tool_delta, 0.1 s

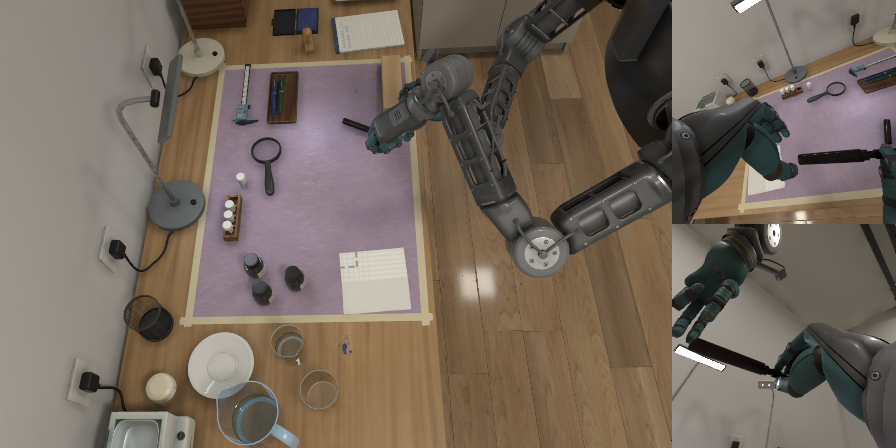R 89 988 837, -98 0 18, 4 -98 21, 9, tips 14 33 124, 23 54 125, 6 59 124, -10 43 55. L 57 959 703, 7 99 14, 96 -11 25, 44, tips 14 -17 125, 24 -76 125, 6 -76 125, -10 -40 66. Base. Camera 1243, -6 88 47, 100 7 0

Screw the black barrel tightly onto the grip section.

R500500500500500500491t503508498i499494498m501498498r500500500 L499499501479509479501t500500500i500500500m500500500r500500500 B500500500
